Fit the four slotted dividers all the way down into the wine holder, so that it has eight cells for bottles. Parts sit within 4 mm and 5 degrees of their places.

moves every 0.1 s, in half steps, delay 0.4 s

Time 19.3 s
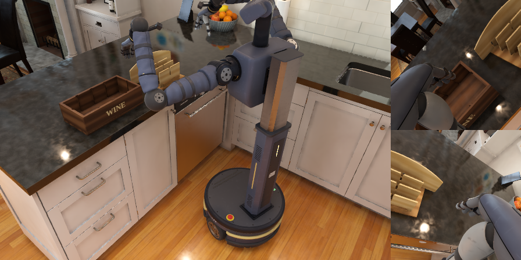C538 R513651669500600500442500581096t515488623i521606624m504606625r487607622l472604602e594613694 L433657590500600500558500419096t515512623i521394624m504394625r487393622l472396602e462668520

hold
B500500502
B500500506
B500500511
B500500517
B500500524
L501500498 B500500530
B500500534
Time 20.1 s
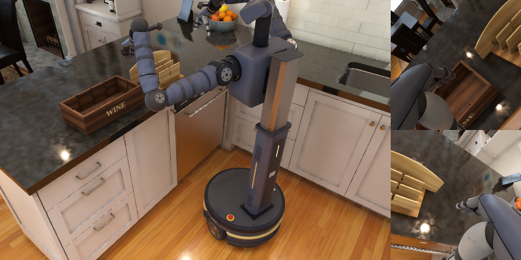C538 R511651668500600500440500580096t515488623i521606624m504606625r487607622l472604602e592613695 L433657588500600500559500420096t515512623i521394624m504394625r487393622l472396602e463668518

L501500498 B500500539
R501500498 B500500544
B500500549
L501500498 B500500553
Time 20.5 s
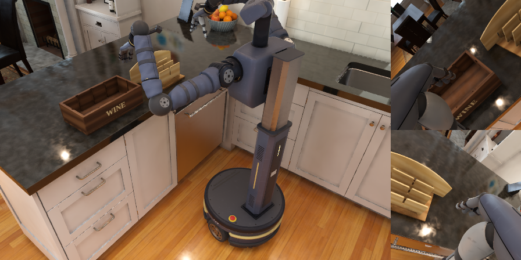C538 R505651661500600500434500575096t515488623i521606624m504606625r487607622l472604602e583613695 L433657574500600500566500425096t515512623i521394624m504394625r487393622l472396602e469668508

B500500558
L501498498 B500500562
B500500565
B500500569
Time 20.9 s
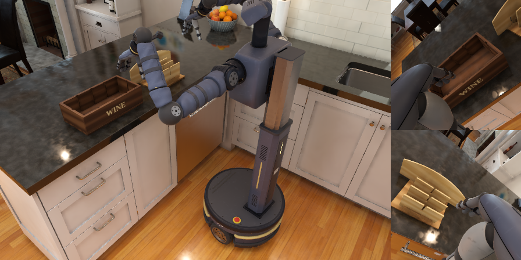C538 R494651649500600500423500564096t515488623i521606624m504606625r487607622l472604602e567613693 L436657552500600500576500436096t515512623i521394624m504394625r487393622l472396602e482668492

B500500572
R501498498 B500500575
L501500498 B500500578
R500500500 B500500580
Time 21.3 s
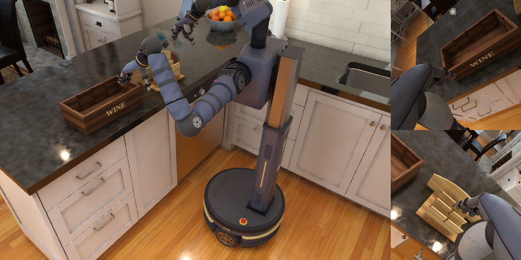C538 R484651629500600500412500548096t515488623i521606624m504606625r487607622l472604602e546613687 L446657523500600500588500452096t515512623i521394624m504394625r487393622l472396602e503668473

B500500581
B500500583
B500500584
B500500585
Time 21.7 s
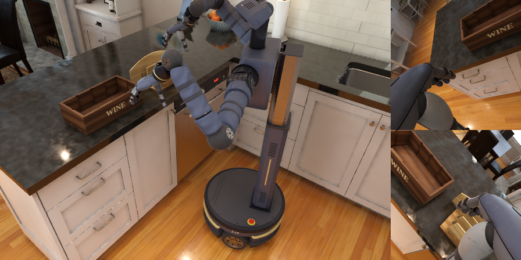C538 R476651604500600500403500526096t515488623i521606624m504606625r487607622l472604602e523613675 L465657492500600500597500474096t515512623i521394624m504394625r487393622l472396602e532669457

L502500501 B500500585
B500500585
B500500584
B500500583
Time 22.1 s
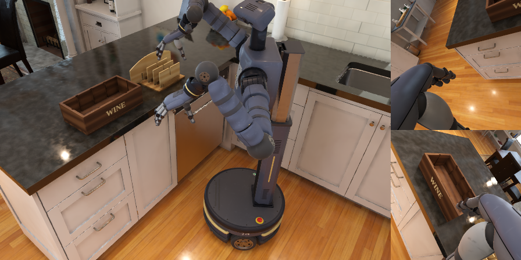C538 R475651576500600500400500500096t515488623i521606624m504606625r487607622l472604602e502613656 L493657464500600500600500499096t515512623i521394624m504394625r487393622l472396602e567669448

B500500582
B500500580
B500500578
B500500576
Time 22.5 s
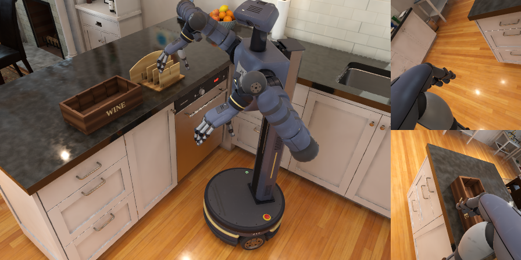C538 R482651548500600500403500475096t515488623i521606624m504606625r487607622l472604602e487613633 L527657445500600500597500525096t515512623i521394624m504394625r487393622l472396602e603669448

B500500573
B500500569
B500500565
B500500562
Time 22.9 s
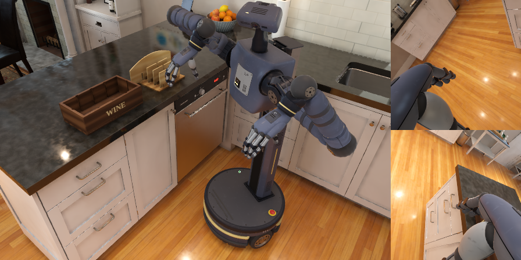C538 R494651524500600500412500452096t515488623i521606624m504606625r487607622l472604602e479613608 L563657435500600500588500548096t515512623i521394624m504394625r487393622l472396602e636669456

L497498501 B500500558
B500500554
B500500549
B500500544
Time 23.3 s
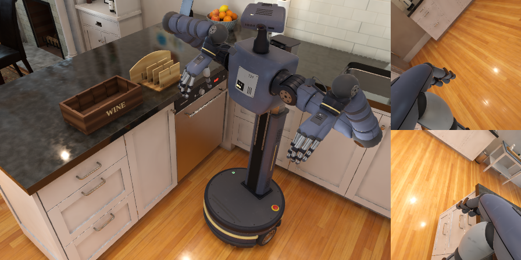C538 R508651507500600500424500435096t515488623i521606624m504606625r487607622l472604602e477613586 L594657434500600500576500564096t515512623i521394624m504394625r487393622l472396602e661669469

B500500539
L497500501 B500500534
B500500529
R497500501 B500500523
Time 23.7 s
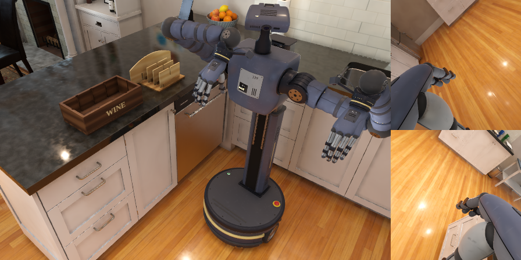C538 R522651496500600500435500424096t515488623i521606624m504606625r487607622l472604602e478613569 L617657437500600500566500575096t515512623i521394624m504394625r487393622l472396602e678668482

B500500517
R497500503 L496500501 B500500512
B500500507
B502500502
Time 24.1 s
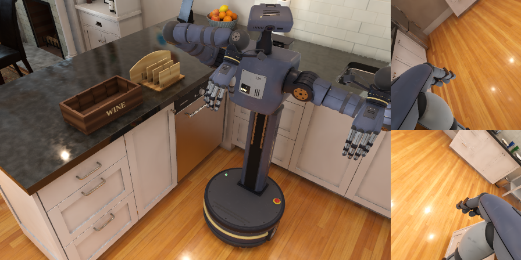C538 R530651491500600500442500419096t515488623i521606624m504606625r487607622l472604602e480613560 L631657440500600500558500581096t515512623i521394624m504394625r487393622l472396602e687668491

L500498500 B510500499
B520500499
L496502494 B531500499
B541500499
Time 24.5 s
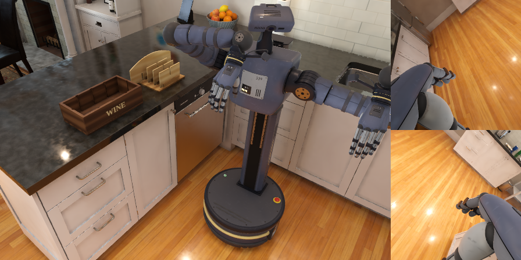C538 R532651490500600500444500417096t515488623i521606624m504606625r487607622l472604602e480614557 L634657442500600500556500583096t515512623i521394624m504394625r487393622l472396602e689668493

B549500499
B555500500
B560500500
B564500500
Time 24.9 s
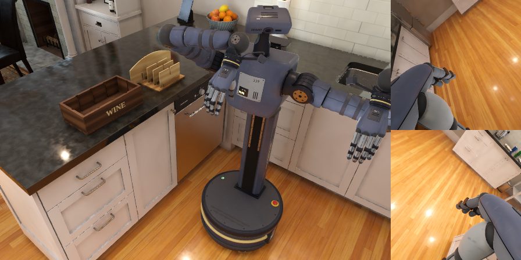C538 R525651480500600500444500417096t515488623i521606624m504606625r487607622l472604602e473613547 L627657431500600500557500582096t515512623i521394624m504394625r487393622l472396602e682668482

B566500499
B566500499
B564500499
B561500500
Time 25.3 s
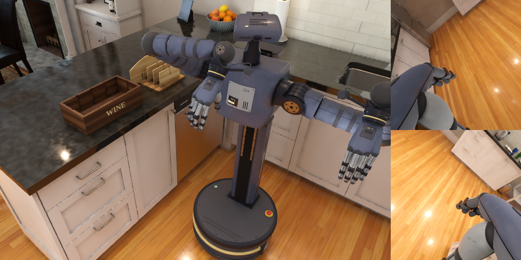C538 R510651458500600500444500417096t515488623i521606624m504606625r487607622l472604602e458614526 L612657410500600500557500582096t515512623i521394624m504394625r487393622l472396602e667668461

B555500500
B548500500
R503498503 B540500500
B531500500
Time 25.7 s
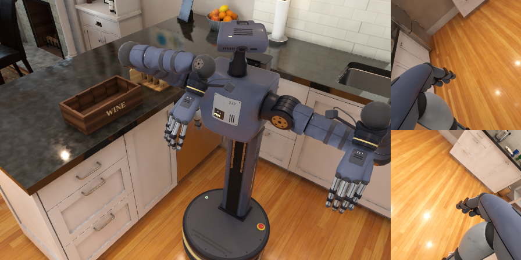C538 R493651434500600500443500418096t515488623i521606624m504606625r487607622l472604602e442614502 L595657385500600500557500582096t515512623i521394624m504394625r487393622l472396602e651668437

B520500500
B509500500
B502500497
B500500491
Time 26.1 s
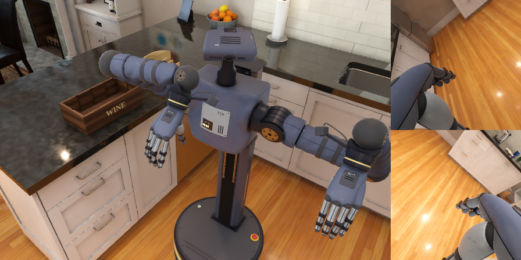C538 R483651419500600500443500418096t515488623i521606624m504606625r487607622l472604602e432614487 L584658370501600500557499582096t515512623i521394624m504394625r487393622l472396602e641668422

B500500482
B500500474
R492502497 B500500466
L496500501 B500500459
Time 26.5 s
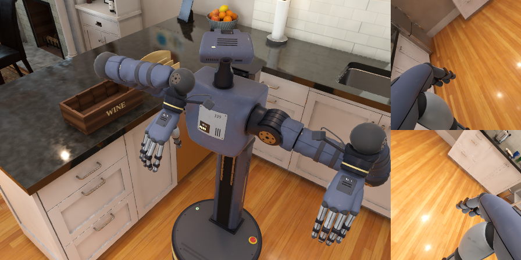C538 R481651418500600500443500418096t515488623i521606624m504606625r487607622l472604602e430614486 L582657369500600500558500582096t515512623i521394624m504394625r487393622l472396602e638668419

B500500452
R501498504 L499498502 B500500446
B500500440
L496500499 B500500435
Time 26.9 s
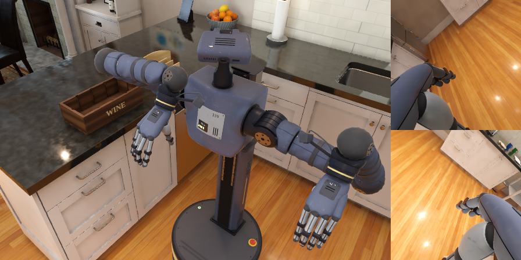C538 R471651424500600500435500424096t515488623i521606624m504606625r487607622l472604602e428614497 L567658364500600500566500576096t515512623i521394624m504394625r487393622l472396602e628668409

B500500430
B500500426
B500500423
R499500502 B500500420
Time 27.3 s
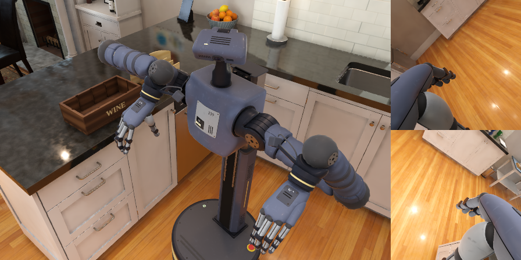C538 R456651437500600500422500437096t515488623i521606624m504606625r487607622l472604602e427614517 L539657361500600500578500562096t515512623i521394624m504394625r487393622l472396602e608668394

R499500502 L499500502 B500500419
B500500418
B500500418
B500500419
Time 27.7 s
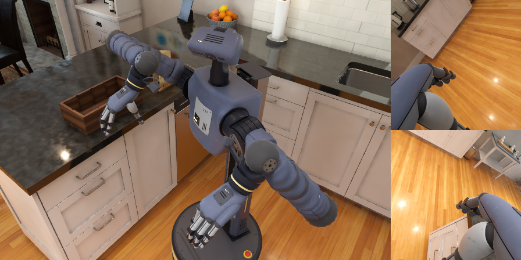C538 R441651458500600500410500457096t515488623i521606624m504606625r487607622l472604602e430614542 L503657364500600500591500542096t515512623i521394624m504394625r487393622l472396602e578668380

B500500421
B500500423
B500500426
B500500431
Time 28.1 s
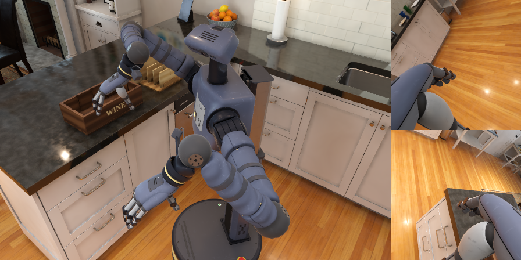C538 R429651483500600500402500481096t515488623i521606624m504606625r487607622l472604602e441614568 L467658377500600500598500519096t515512623i521394624m504394625r487393622l472396602e544668374

B500500436
L503498499 B500500442
B500500448
R501500498 B500500454
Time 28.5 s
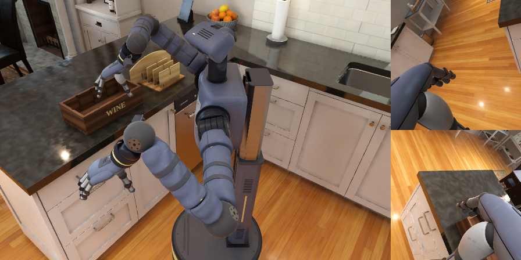C538 R425651508500600500400500504096t515488623i521606624m504606625r487607622l472604602e455614588 L438657396500600500600500496096t515512623i521394624m504394625r487393622l472396602e512668376

B500500461
L503500499 B500500469
B500500477
B500500484
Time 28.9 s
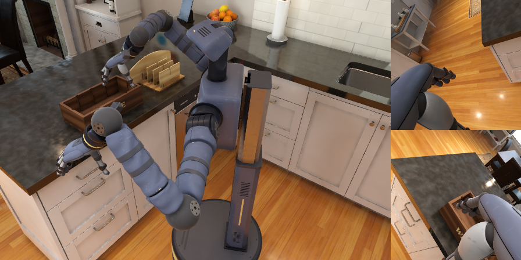C538 R426651526500600500402500520096t515488623i521606624m504606625r487607622l472604602e469614600 L420657413500600500598500480096t515512623i521394624m504394625r487393622l472396602e490668381

R501500496 L501500496 B500500492
hold
hold
hold
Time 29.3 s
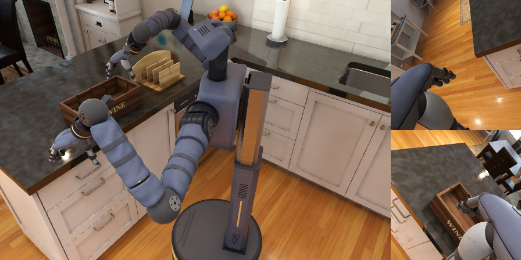C538 R427651534500600500404500527096t515488623i521606624m504606625r487607622l472604602e475614604 L413657423500600500596500472096t515512623i521394624m504394625r487393622l472396602e480668385

hold
hold
R508506524500502500500t500505501i500495501m500494500r500494500l500496502
R514514550501504503500t500512501i500488501m500488500r500488500l500491505
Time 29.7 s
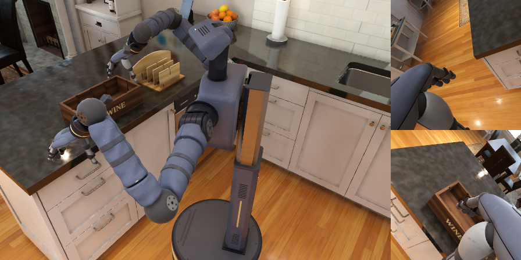C538 R427651534500600500404500528096t515488623i521606624m504606625r487607622l472604602e475614604 L413657422500600500596500472096t515512623i521394624m504394625r487393622l472396602e479668386

R521522576501506503500t500512501i500487501m500488500r500488500
R526526592501508503500t500513500i500489500m500488500r500488500l501494503
R527526597502508505500t500512500i500489500m500488500r500488500l501491503e550522580
R527526595502508505500t500512500i500489500m500488500r500488500l501490502
R527526595503508503500t500512500i500489500m500488500r500488500l500490501
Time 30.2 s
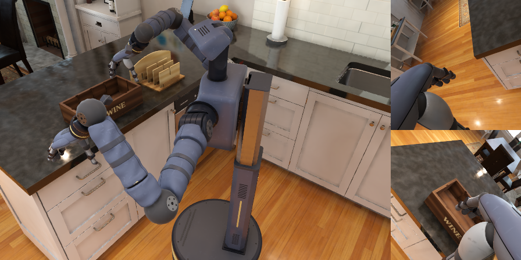C538 R429653541499600501404499530085t515496624i521596626m504598625r488598622l472598606e479616613 L413658422500600500596500472096t515512623i521394624m504394625r487393622l472396602e479668386

R527528595503508503500t500511500i500489500m500488500r500488500l500487500
R527528595503508503500t500510500i500488500m500488500r500488500l500488500
R527526597503508503500t500509500i500494500m500495500r500495500l500489500e574540561
R527526595503508503500t500502500i500494500m500495500r500495500l500495500e578542556
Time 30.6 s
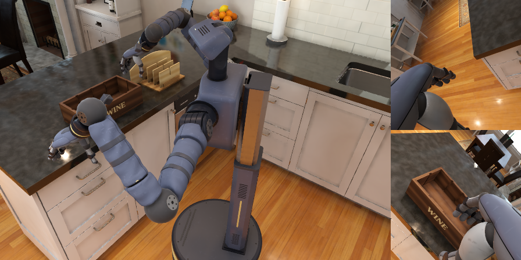C538 R435659562495600502407495536056t515511624i521582626m504583625r488583622l473586609e491623630 L413657423500600500596500472096t515512623i521394624m504394625r487393622l472396602e479668386

R528526593503508503500t500503500m500497500l500497500e580548550
R525528594503508503500m500499500e584552543
R525528596503508503500t501510498i500495499m500498499e587554536
R525526594503508503500t500503499i500498499l500499500e587556530
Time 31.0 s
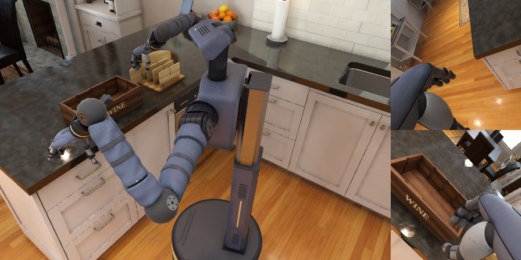C538 R441665584493600504409492541032t515523625i521570626m504571625r488571622l473572609e506632644 L413657423500600500596500472096t515512623i521394624m504394625r487393622l472396602e479668386

R527526595502508505500t499500500i500501500m500499500e591556520
R527528595502510505500t499497501
R527526595503510503500t500498501
R525528594503508503500
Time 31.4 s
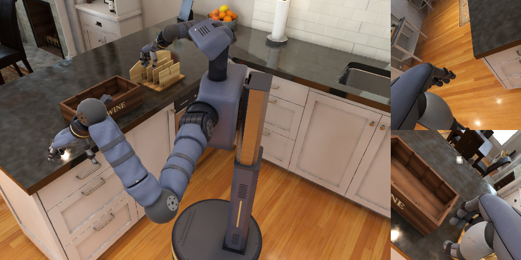C538 R446671605490599506412488546023t516529624i521565625m504568625r488568622l473570609e526644653 L413657423500600500596500472096t515512623i521394624m504394625r487393622l472396602e479668386

R525528594502508505500
R527528595502508505500
R527526595503508503500
R528526593501508503500
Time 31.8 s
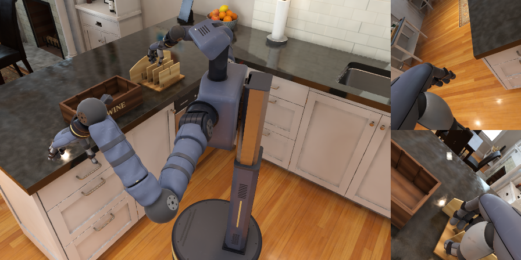C538 R452677626488599509416485552026t515526624i521567625m504568625r488568622l473570609e545656654 L413657423500600500596500472096t515512623i521394624m504394625r487393622l472396602e479668386

R525526590502508505500
R520522573503506503500e538524484
R515514552501504503500
R507506528501504503500
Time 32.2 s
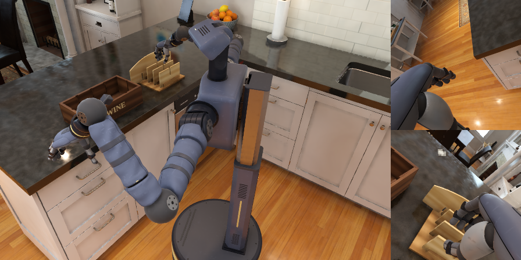C538 R458683647485598511419482556026t515526625i521567625m504568625r488568622l473570609e561664651 L413657423500600500596500472096t515512623i521394624m504394625r487393622l472396602e479668386

hold
hold
hold
hold
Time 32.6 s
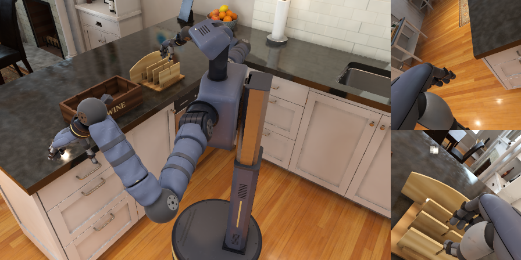C538 R462687662483598512422479559026t515526625i521567625m504568625r488568622l473570609e567667648 L413657423500600500596500472096t515512623i521394624m504394625r487393622l472396602e479668386

hold
R501518498
R501538498
R501554498
